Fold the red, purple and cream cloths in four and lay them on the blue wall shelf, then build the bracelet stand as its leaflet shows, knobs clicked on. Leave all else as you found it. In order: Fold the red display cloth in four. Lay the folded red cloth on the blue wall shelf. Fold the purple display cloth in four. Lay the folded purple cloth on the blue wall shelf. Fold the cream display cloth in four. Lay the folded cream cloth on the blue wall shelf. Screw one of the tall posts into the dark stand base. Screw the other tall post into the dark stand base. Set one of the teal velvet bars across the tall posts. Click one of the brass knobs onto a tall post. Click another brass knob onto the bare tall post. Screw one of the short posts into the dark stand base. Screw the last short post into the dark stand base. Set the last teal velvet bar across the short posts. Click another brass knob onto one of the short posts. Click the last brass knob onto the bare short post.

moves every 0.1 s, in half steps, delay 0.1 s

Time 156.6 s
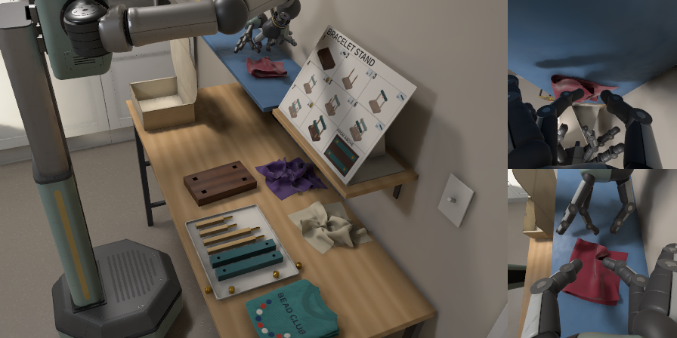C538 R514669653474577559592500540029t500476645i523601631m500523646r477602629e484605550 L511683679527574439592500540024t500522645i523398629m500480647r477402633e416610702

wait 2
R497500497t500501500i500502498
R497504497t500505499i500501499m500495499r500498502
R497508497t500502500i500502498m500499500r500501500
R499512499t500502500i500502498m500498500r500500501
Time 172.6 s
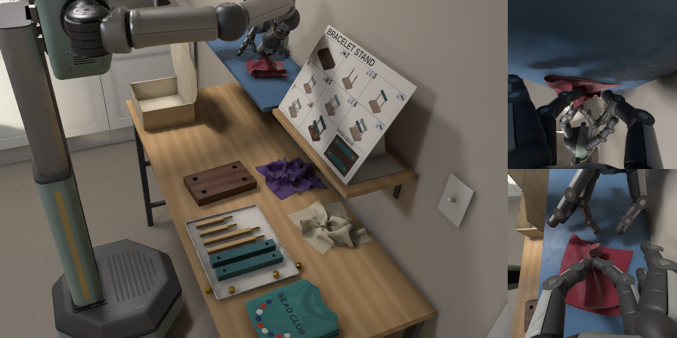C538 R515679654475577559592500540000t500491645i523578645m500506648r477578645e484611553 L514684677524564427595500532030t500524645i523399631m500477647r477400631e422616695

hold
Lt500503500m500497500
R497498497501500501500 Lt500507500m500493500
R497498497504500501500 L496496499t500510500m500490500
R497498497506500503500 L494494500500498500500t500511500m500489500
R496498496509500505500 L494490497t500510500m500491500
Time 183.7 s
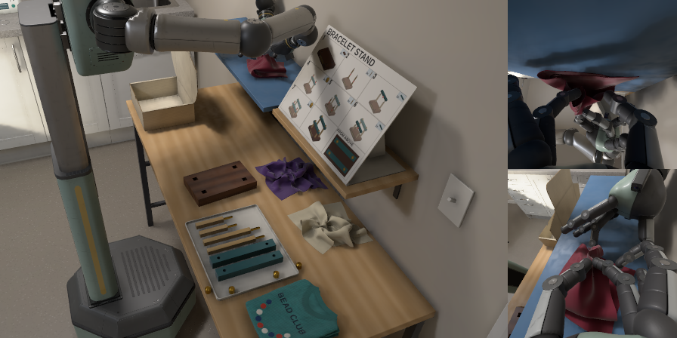C538 R516677655450555567580500560000t500491645i523578645m500506648r477578645e500620548 L516684668506557418600500507034t500527645i523398629m500475647r477397629e435615703

hold
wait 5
L497496497
L498496496
hold
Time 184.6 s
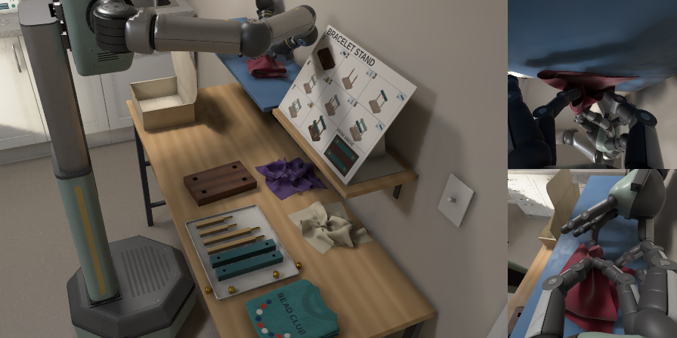C538 R516677655450555567580500560000t500491645i523578645m500506648r477578645e500620548 L516684668506557418600500507034t500527645i523398629m500475647r477397629e435615703

L498498496
hold
L496498496
hold
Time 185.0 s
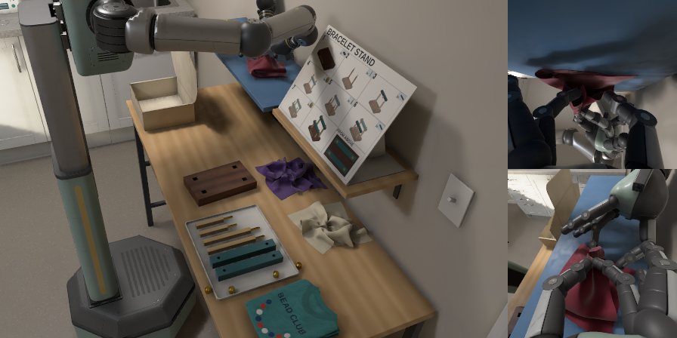C538 R516677655450555567580500560000t500491645i523578645m500506648r477578645e500620548 L517684668506557418600500507034t500527645i523398629m500475647r477397629e435615702

hold
L493498499t500499500m500502500
L491498497t500496500m500505500
L489498498m500505500
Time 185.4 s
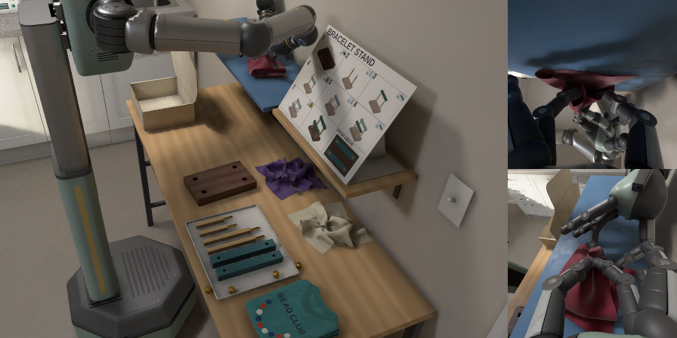C538 R516677655450555567580500560000t500491645i523578645m500506648r477578645e500620548 L516684668506557418600500507034t500527645i523398629m500475647r477397629e435615702

L489498498t500496500m500505500
L489498498t500496500m500505500
L490498496t500496500m500505500
L491498497t500496500m500505500
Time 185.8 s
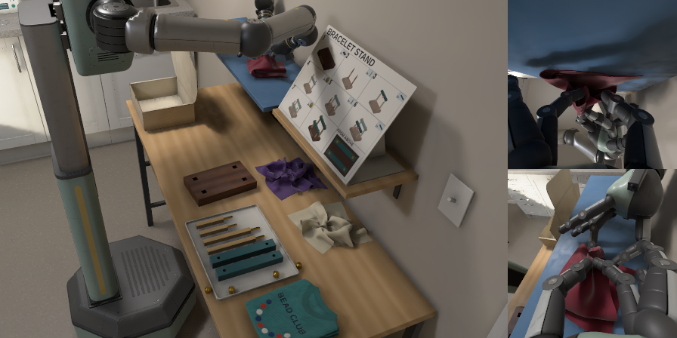C538 R516677655450555567580500560000t500491645i523578645m500506648r477578645e500620548 L515684668506557418600500507024t500522645i523398629m500481647r477397629e433615704

L490498499t500496500m500505500
L489498498t500496500m500505500
L489498498t500496500m500505500
L490498496t500496501m500505500
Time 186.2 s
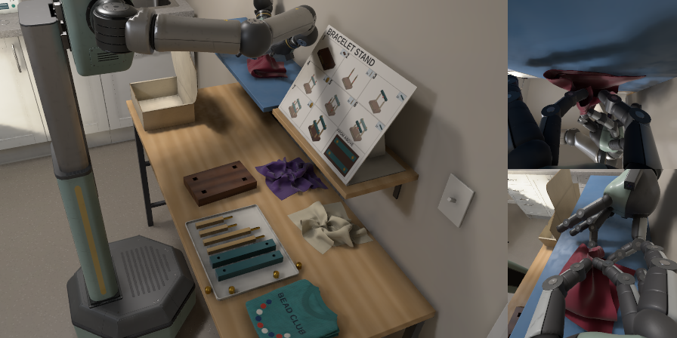C538 R516677655450555567580500560000t500491645i523578645m500506648r477578645e500620548 L514684668506557418600500508014t500518645i523398629m500487647r477397629e432615706

L491498497t500496501m500505500
L493498499t500495500m500506500
L494498497t500494500m500506500
Lt500494500m500506500
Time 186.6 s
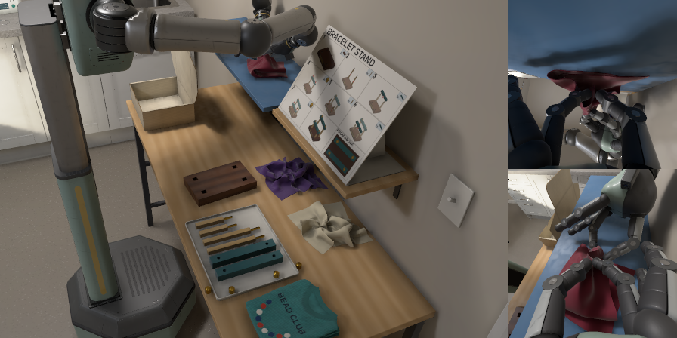C538 R516677655450555567580500560000t500491645i523578645m500506648r477578645e500620548 L513684667506557418600500508003t500514645i523398629m500493647r477397629e431615707

Lt500494500m500506500
Lt500493499m500506499
Lt500495498m500507497
Lt500490496i500503503m500515493r500503503
Lt500486494i500506505m500520490r500506505
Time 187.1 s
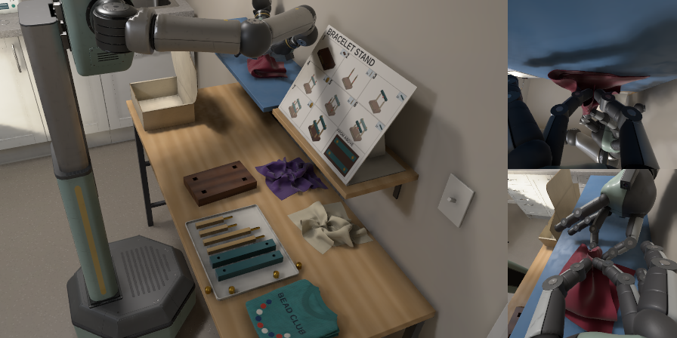C538 R516677655450555567580500560000t500491645i523578645m500506648r477578645e500620548 L513684667506557418600500508000t500511647i523398629m500494649r477397629e431615707

Lt500485493i500506505m500522489r500506505
Rm500482491 Li500506505r500506505
Rt500504497i500506497m500490494r500506497 Li500506505r500506505
Rt500493499i500514492m500505497r500514492 Li500507505r500506505
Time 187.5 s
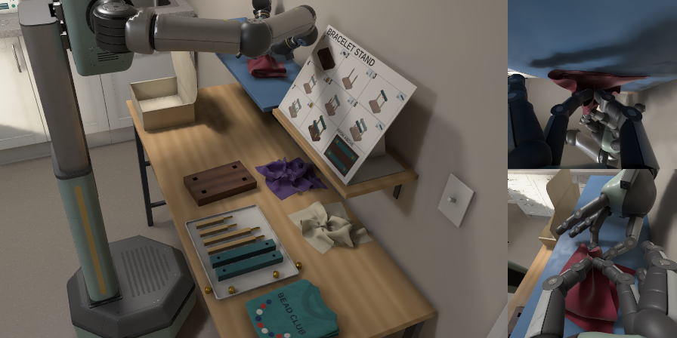C538 R516677655450555567580500560000t500491645i523578645m500506648r477578645e500620548 L513684667506557418600500507000t500511646i523403634m500495648r477403634e431615707

Rt500486499i500519489m500515498r500517490 Li500507505r500506504
Rt500484500i500515490m500517499r500516490 Lr500504503
Rt500489501i500511492r500513490 Li500504503r500503502
Ri500507494m500506500 Lr500503502
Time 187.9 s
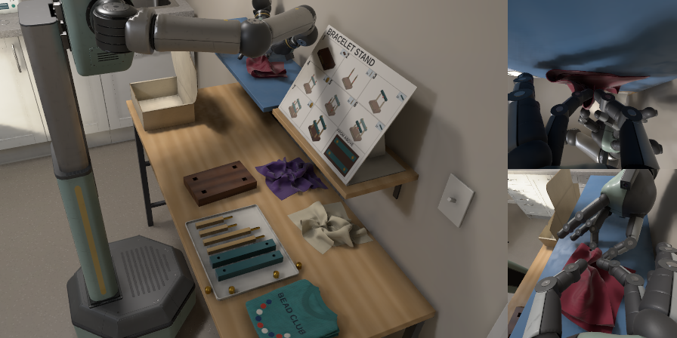C538 R516677655450555567580500560019t500481644i523595635m500517646r477595635e500620548 L513684667506557418600500507000t500511646i523411640m500495648r477410639e431615707

Rt500498500i500505496 Li500501500r500501501
Li500499499r500501501
hold
Lr500500499
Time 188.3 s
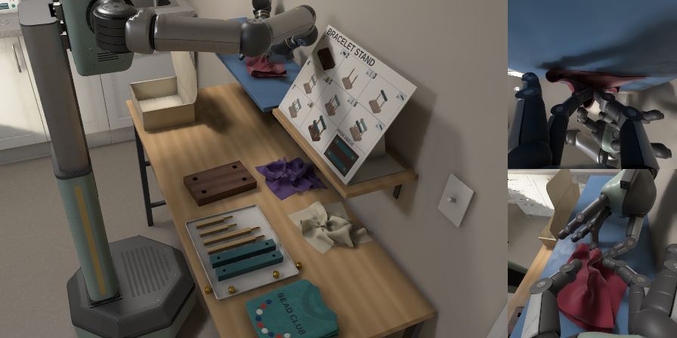C538 R516677655450555567580500560030t500475645i523602629m500523646r477601631e500620548 L513684667506557418600500507000t500511646i523415642m500495648r477412640e431615707

Lr500499499
Lr500501500
Lr500505503
hold
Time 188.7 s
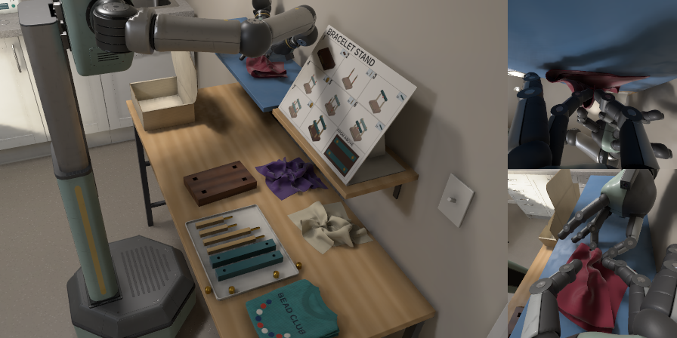C538 R516677655450555567580500560030t500475645i523603629m500523646r477601631e500620548 L513684667506557418600500507000t500511646i523416643m500495648r477412640e431615707

Lr500505502
Lr500502501
Lr500502501
R497496497 L496498499500498500500r500503501
R497496494 L499496499501496499500r500502501
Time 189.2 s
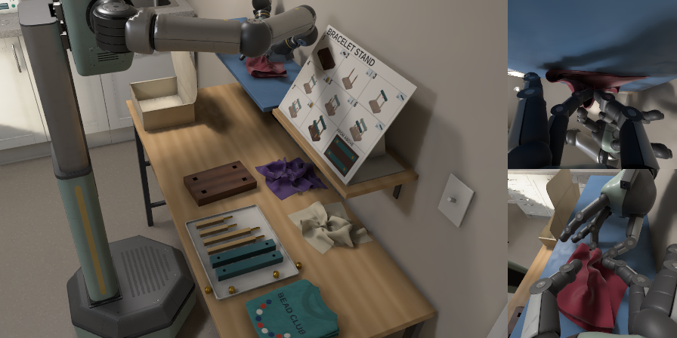C538 R516677655450555567580500560030t500475645i523603629m500523646r477601631e500620548 L513684667506557418600500507000t500511646i523416643m500495648r477418644e431615707

R497492492499502499500 L499496499503494500500r500502501
R495490490496502496500 L499494499504492501500r500502501
R497486486494504495500 L501494499507490501500
R494484483494504495500 L504492501510488501500r500501500
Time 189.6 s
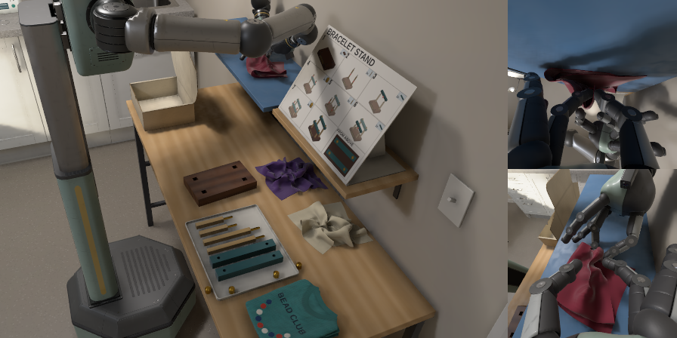C538 R516676654452557567581500559030t500475645i523603629m500523646r477601631e500619546 L513684667509559420599500512000t500511646i523416643m500495648r477421645e429615709

R495484482493504496500 L504492501510486501500
R495486482493504496500 L504494501510486501500
R495488485494504495500 L504496501509486503500
R495490485494504495500 L506496500507486501500
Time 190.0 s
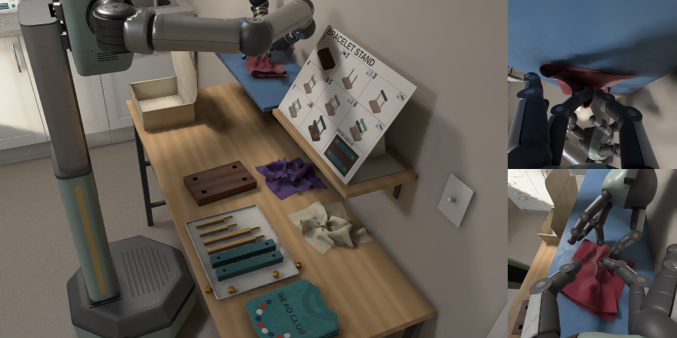C538 R515673650456562565583500556030t500475645i523603629m500523646r477601631e500617542 L515683668516565425598500521000t500510646i523416643m500495648r477422645e426614713

R494490486493506496500 L506496500510486501500
R495492485493508496500 L506498500510486501500
R494492486493508496500 L506496500510486501500
R492492485493508496500 L506498500509486503500
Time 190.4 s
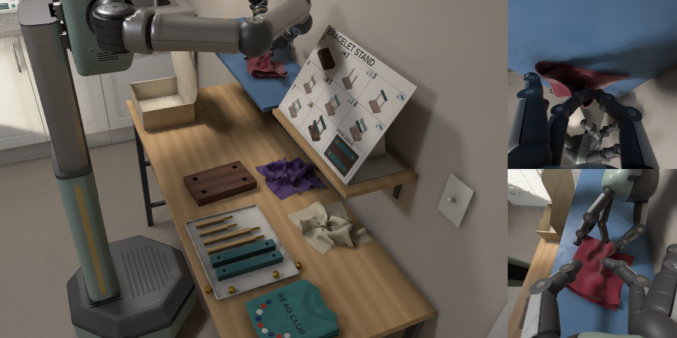C538 R515671648461566564585500553030t500475645i523603629m500523646r477601631e500615537 L517683669523570432595500531000t500510646i523416643m500495649r477422645e423614715

R492492485494506497500 L507496498509486503500
R493494487494506497500 L508498500510486501500
R493494487493508496500 L508498500510486501500
R493494487493508496500 L508498500509486503500
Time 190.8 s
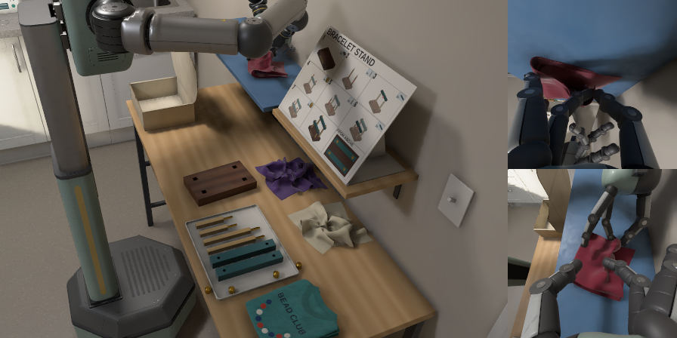C538 R514670645466570562588500548030t500475645i523603629m500523646r477601631e500614534 L519683669528575440591499541000t500510646i523416643m500494649r477422645e422613716

R493496487493508496500 L510498498510486501500
R493496487493508496500 L508498497508486500500
R491496489494506497500 L506498497507488501500
R491498492497504497500 L504498498507492501500
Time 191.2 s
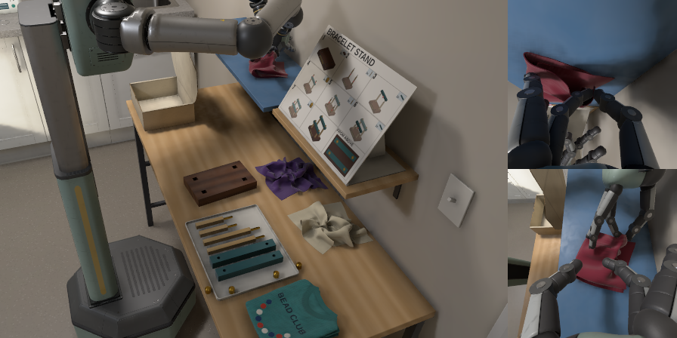C538 R514669642472575560591500542030t500475645i523603629m500523646r477601631e500613531 L522683669533579448586497550000t500510646i523416643m500494649r477422645e423613715

R494500495497502497500 L504498498504494501500
R496498496499502499500 L501500499503496500500
hold
hold
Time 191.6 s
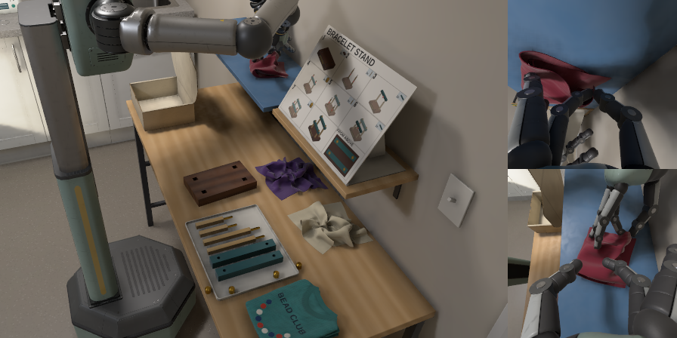C538 R513669641474576559592500540030t500475645i523603629m500523646r477601631e500612530 L523683669535581453584496555000t500510646i523416643m500494649r477422645e423612715

hold
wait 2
R497500500
hold
hold
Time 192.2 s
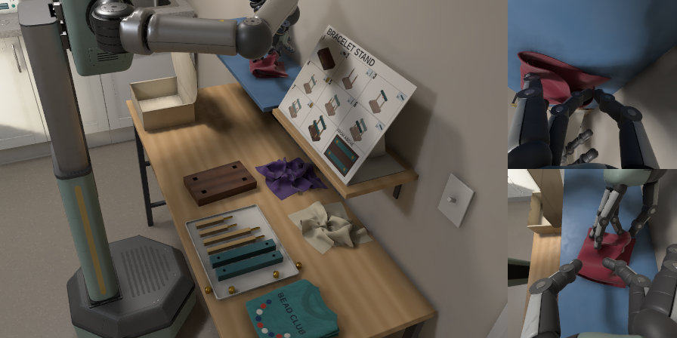C538 R513669641474576559592500540030t500475645i523603629m500523646r477601631e499613530 L523683669535581453584496555000t500510646i523416643m500494649r477422645e423612715

R497498500
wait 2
L499498499500498500500
L499500499501496501500
L497500497501494501500
L497500497502490504500
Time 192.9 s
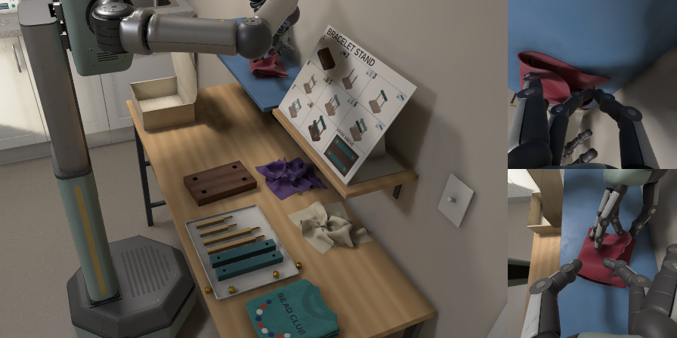C538 R513669641474576559592500540030t500475645i523603629m500523646r477601631e500613530 L523683669535581453583496556000t500510646i523416643m500494649r477422645e423612715

L497500500503484506500
L499500499503482506500
L499500499503482506500
L499502499503482506500
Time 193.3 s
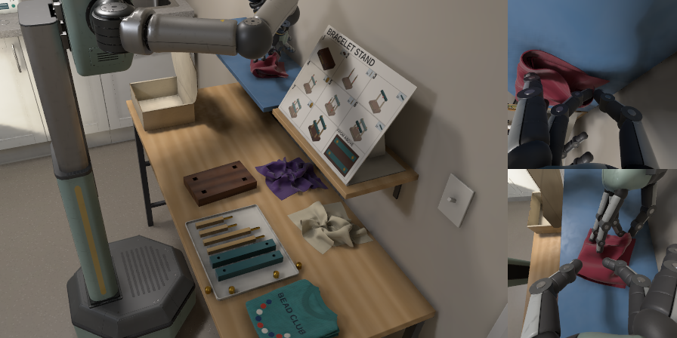C538 R513669641474576559592500540030t500475645i523603629m500523646r477601631e500613530 L524683669537583459577498564000t500510646i523416643m500494649r477422645e424612715

L499502499506482505500
L499502499504482507500
L499500499503480506500
L499500499503480506500
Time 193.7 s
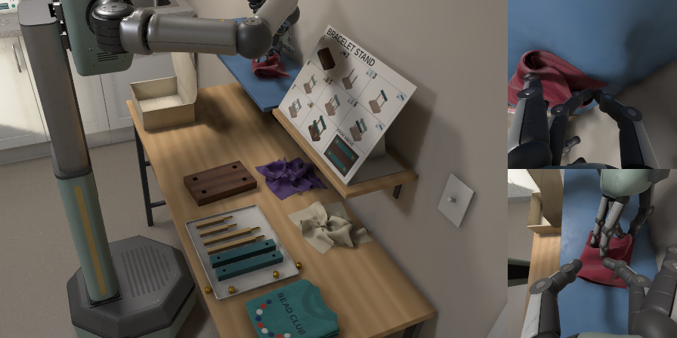C538 R513669641474576559592500540030t500475645i523603629m500523646r477601631e500613530 L524684669538586466568499573000t500510646i523416643m500494649r477422645e425612713

L499502499504482507500
L500500497504482507500
L499500499504484504500
L499500499503488503500
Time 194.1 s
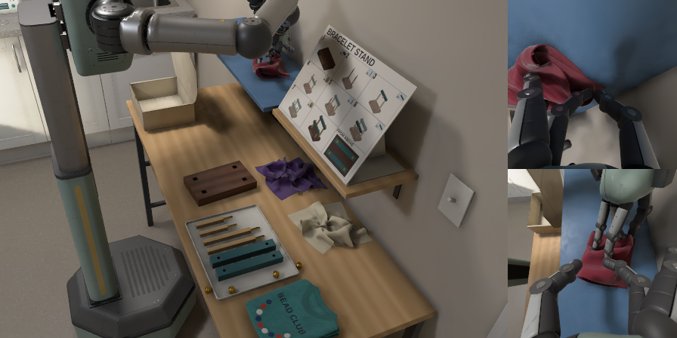C538 R513669641474576559592500540030t500475645i523603629m500523646r477601631e500613530 L524685670538589474557500582000t500510646i523416643m500494649r477422645e427611712

L499500499501492501500m500522488
L497500500501496501500
hold
hold
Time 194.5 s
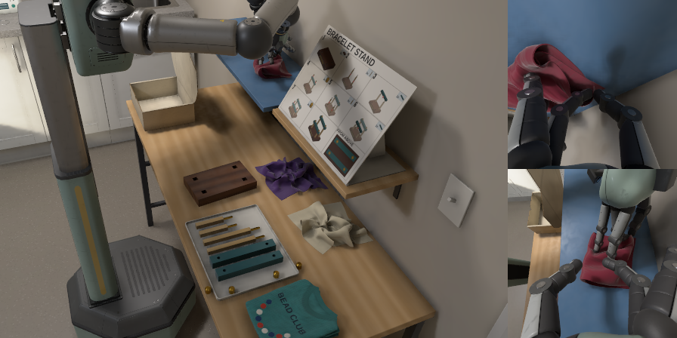C538 R513669641474576559592500540030t500475645i523603629m500523646r477601631e500613530 L525685670538590478551500586000t500510646i523416643m500494649r477422645e428611711

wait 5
L499498501499500501500t500488495i500494496m500519490r500498499
L499498501497502506500t500495497i500493495m500508494r500488494
L499500501499504510500t500504498i500487491m500496497r500483490
L500500503498506511500t500507499m500492498r500480487
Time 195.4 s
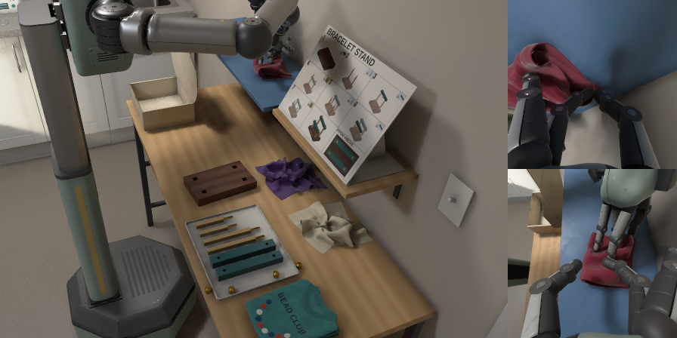C538 R513669641474576559592500540030t500475645i523603629m500523646r477601631e500613530 L525685670536590477552502586000t500510646i523414642m500493649r477419644e429611710

L500500503498508514500t500508500m500491499r500487491
L497498503496508516500m500493500r500491493
L499498501496506510500t500502500i500496496m500497500
L496498502497504506500i500496496
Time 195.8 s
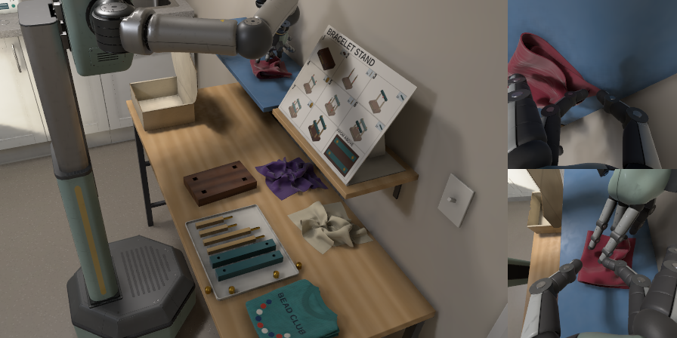C538 R513669641474576559592500540030t500475645i523603629m500523646r477601631e500613530 L525686671525593473556509583014t500516645i523403634m500485646r477399631e434609704

hold
L496498502i500498498m500501500
Li500497498
hold
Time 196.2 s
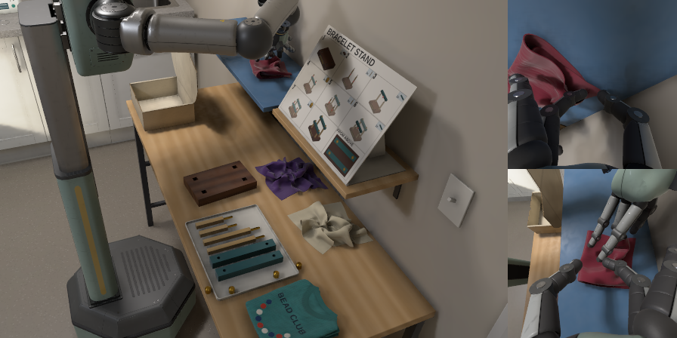C538 R513669641474576560592500540030t500475645i523603629m500523646r477601631e500613530 L525686671522593471557512581015t500517645i523404635m500485646r477398629e435608702

hold
L497500500i500496497
L499500504i500496496
L499500510499500501500i500496496
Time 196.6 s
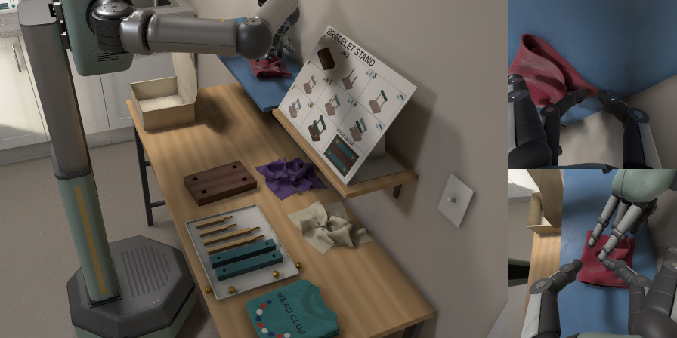C538 R513669641474576560592500540030t500475645i523603629m500523646r477601631e500613530 L525686671522593471557512581014t500517645i523401633m500485646r477397629e435609702

L502500516
L502500521499502501500
L499500524496502502500i500499499
L495498526496504499500
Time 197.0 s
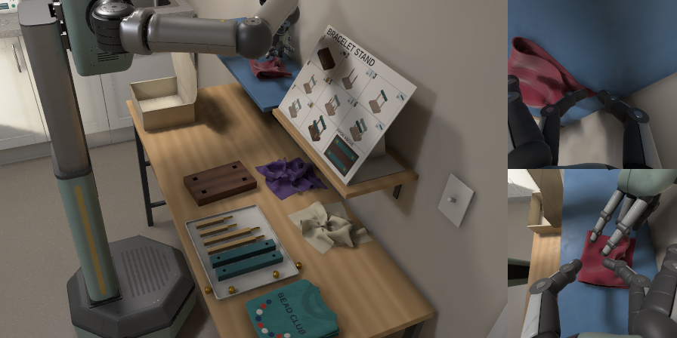C538 R513669641474576560592500540030t500475645i523603629m500523646r477601631e500613530 L526686675521593470558513581014t500517645i523398629m500485646r477397629e436608700

L489496523498506496500
L485492522498508493500
L484488520495510490500
L482486522495512490500
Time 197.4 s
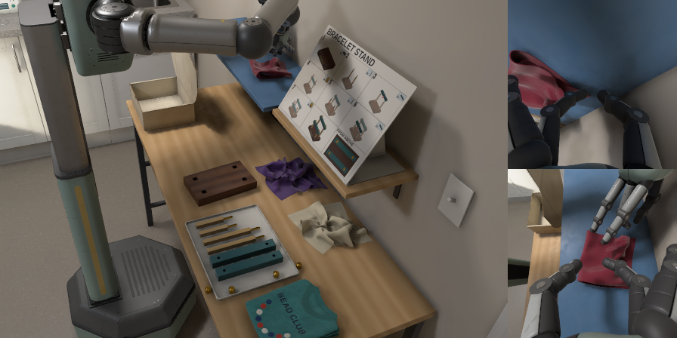C538 R513669641474576560592500540030t500475645i523603629m500523646r477601631e500613530 L525685680522592467562513578014t500517645i523398629m500485646r477397629e434609703

L482486522495512490500
L482484519497510489500
L481484518497510489500
L482484513497512492500
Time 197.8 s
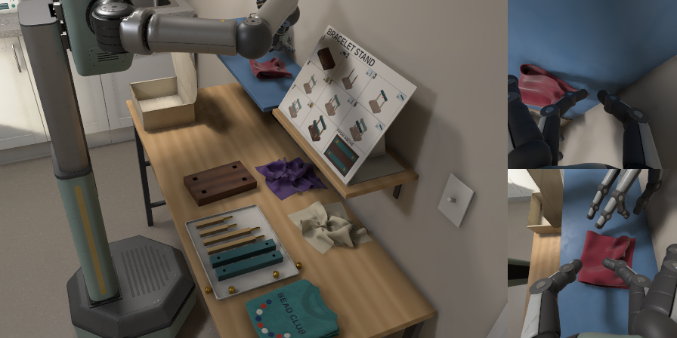C538 R513669641474576560592500540030t500475645i523603629m500523646r477601631e500613530 L521683684527589462569510572014t500517645i523398629m500485646r477397629e428608710

L482484513497512492500
L479484511497512492500
L478484509497512492500
L478484506497514492500
